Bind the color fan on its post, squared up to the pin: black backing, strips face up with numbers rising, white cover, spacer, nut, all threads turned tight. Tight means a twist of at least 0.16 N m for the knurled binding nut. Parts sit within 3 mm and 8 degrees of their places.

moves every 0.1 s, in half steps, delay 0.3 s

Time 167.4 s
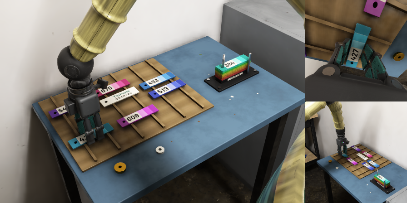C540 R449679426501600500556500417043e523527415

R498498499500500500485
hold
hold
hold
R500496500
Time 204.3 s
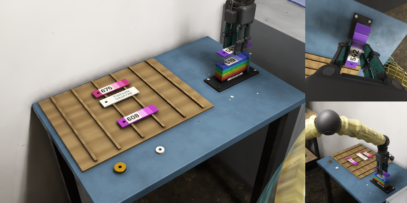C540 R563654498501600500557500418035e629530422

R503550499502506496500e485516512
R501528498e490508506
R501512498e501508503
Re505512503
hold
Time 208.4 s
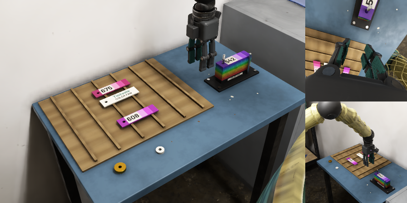C540 R530656476501600501555500416043e607520424

R413514442e419494504
R414514445e419496501
R416516446e419498497
R416518444e417502496
R417522446e417506496
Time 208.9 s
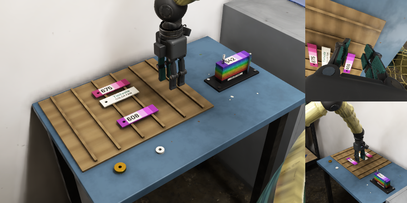C540 R506661461501600500555500416043e585518425

R428530452e420514497
R451540468e439522500
R474540485e461524505
R491528495
R499514497
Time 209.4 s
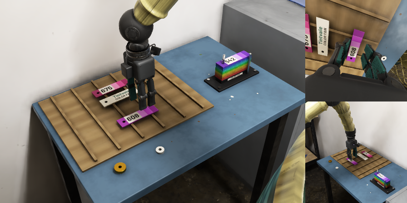C540 R484668447501600500555500416043e561519424

R501504498
hold
hold
hold
R500510500
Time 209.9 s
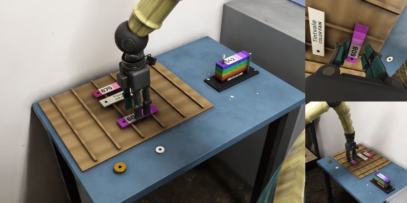C540 R482673446500600500555500416043e555522425

R498520499
R498522499
R498520499
R498514499500498500500
R498506499
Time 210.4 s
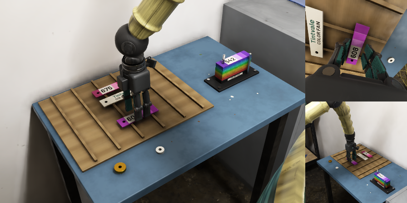C540 R482677446500600500555500416043e553524425

R500502500
hold
hold
hold
R498500499500500500485
hold
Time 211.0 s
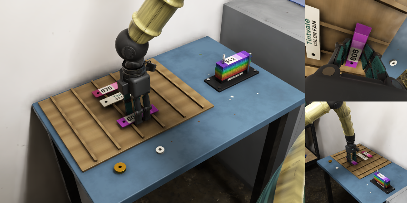C540 R482679446500600500555500417043e552526426

hold
R501498498
hold
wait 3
R500490500
R502474501500500500492e517488497
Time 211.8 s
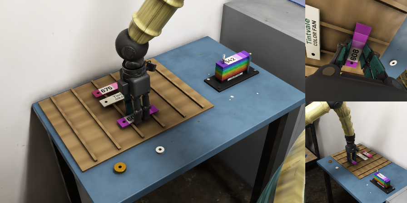C540 R482679446500600500556500417035e552526426

R511460505e533480497
R526452515e547476497
R544454527e563478501
R563462539e576484505
R576468550e585490505
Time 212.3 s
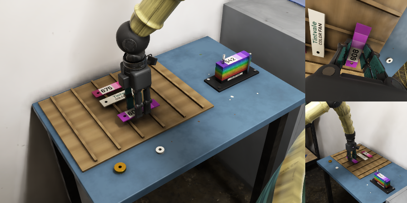C540 R484673447500600500555500417035e556523425

R581468553e589494503
R581466553e589494498
R582464551e585494496
R580464550501498498500e583498495
R581466553e581500492
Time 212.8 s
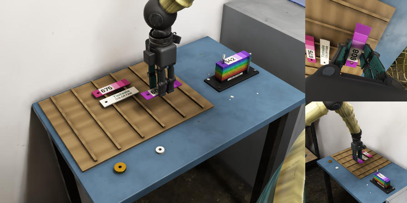C540 R503663460500600500555500417035e578519426

R581470553e577504490
R581472553e575508489
R583476554e570510491
R584484554e564516493
R584492554500498500500e560520493
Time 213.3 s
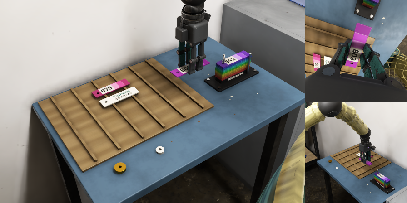C540 R526654474500600500556500417035e602519424

R586498555e557524493
R583500554e552526495
R577502551e545526496
R562506541e532524499
R544510529e520520501
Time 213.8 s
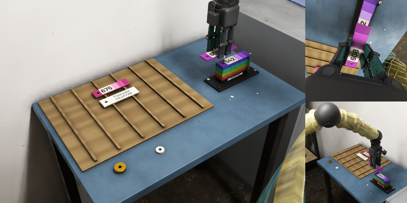C540 R550651490499600499557500418035e621524422

R526512515
R509510505
R498504499
hold
hold
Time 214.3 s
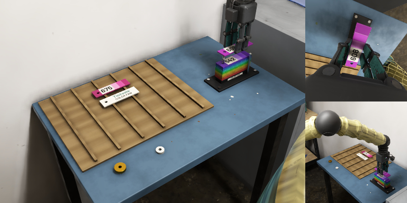C540 R564654499500600499557500418035e630531422

hold
hold
R499500497
hold
hold
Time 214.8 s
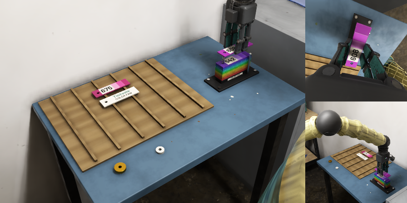C540 R563654498500600500557500418035e629530422

R500502500
R500506500
R500510500
R498512499
R499518497
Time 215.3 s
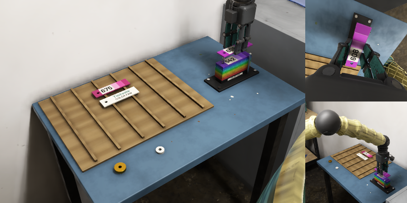C540 R563654498500600500557500418035e629531422

R499522497
R499526497502502501500e496514507
R499526497502504501500e496514507
R499518497500504500500e496512507
R499506497e498506504
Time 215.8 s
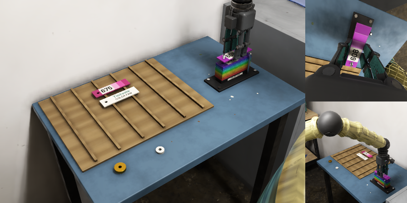C540 R563660498500600500557500418035e628532423

R499502497e499502502
Re500500500
hold
hold
R499500497500500500510
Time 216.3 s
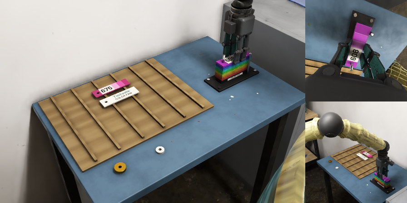C540 R563663498500600500555500416035e627534425

R498500499500500500508
hold
R500498500
R501496498
hold
R499484497
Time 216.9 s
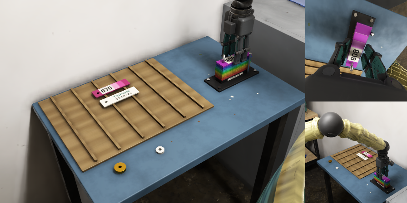C540 R563664498500600500555500416044e627534425

R496464498e509486491
R486448497e506478488
R471442494e491472491
R446456491e469474500
R421480487e446482513
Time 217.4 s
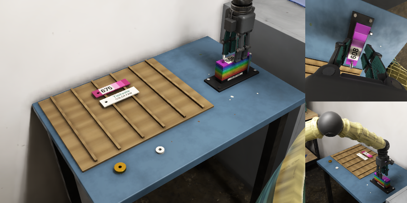C540 R563660498500600500555500416044e628533424

R408502482e431492521
R399510482e421496523
R399514482e419502522
R401514483500500500500e423504519
R404514487e422506516
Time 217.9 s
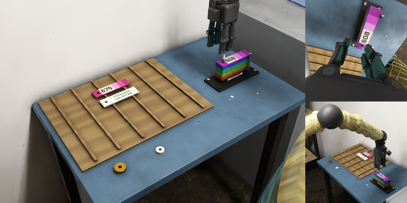C540 R547652496500600500555500416043e617526425

R404516487e418506514
R403516484e419508513
R400512485e419510510
R401512483e418512507
R403514484e419514504
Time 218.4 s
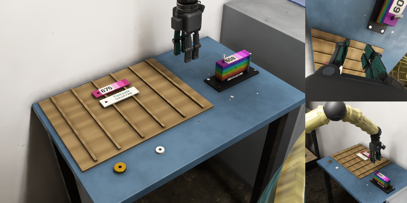C540 R519656491501600500555499416043e594527430

R400514485e420518502
R400514485e420520499
R403514484e422522498
R403514484e421524496
R404518485e420528495
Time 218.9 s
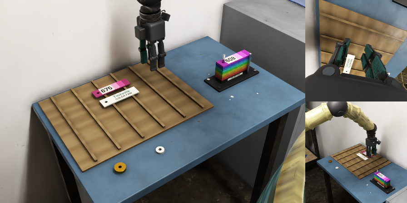C540 R491661487501600500555499416043e570531431

R408526487e422536494
R425532489e437538495
R455540491
R481534497
R497520501
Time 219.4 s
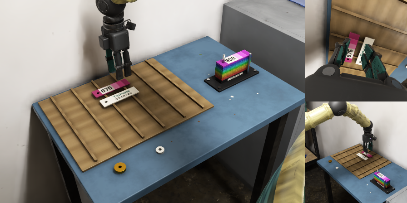C540 R464666483501600500555499416043e547539430

R500508500
hold
R501500498
hold
hold
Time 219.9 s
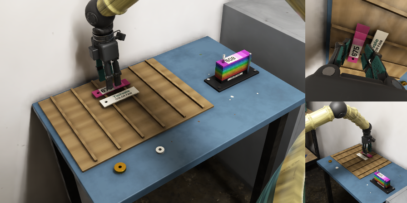C540 R458673482500600500555500416043e541545430

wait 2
R501508498
R504518497
R504524497
R501520498
R500512500
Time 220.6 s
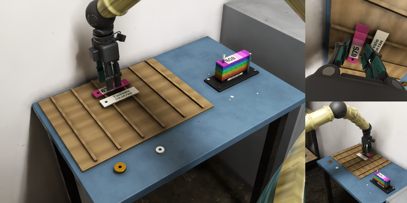C540 R458675482500600500555500416043e540545430

R500506500
hold
hold
hold
R499500497500500500485
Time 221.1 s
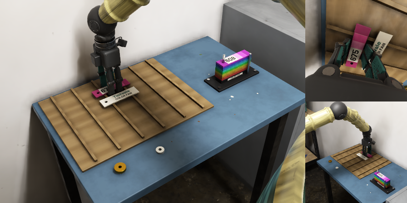C540 R459679482500600500555500416043e539548430

hold
hold
hold
R500490500
R502474501500500500492e513486500
R513460502e524476501
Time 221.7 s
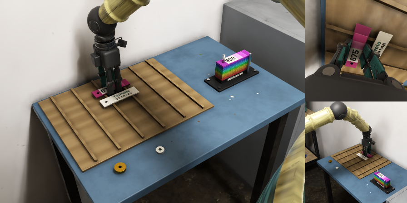C540 R459679482500600500555500416035e539548430

R529454504e533466501
R551456506e546462503
R571464510e564464506
R588470513e575466507
R596472515e580468505
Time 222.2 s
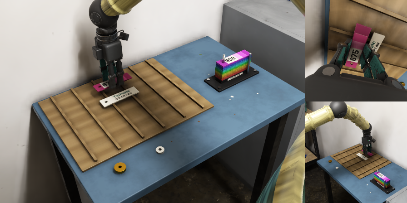C540 R462672482500600500555500416035e544543430

R595472513501498498500e582470502
R595472513e583474500
R596468515
R596470515498500499500
R596472515
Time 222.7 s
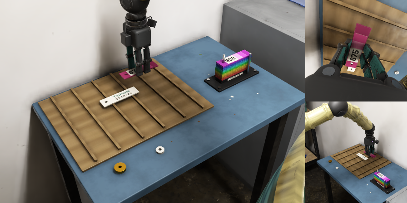C540 R486663486500600501555501417035e565533431

R594470514e585486492
R594470514e589490489
R596474513501498498500e585492487
R598480514
R596486515
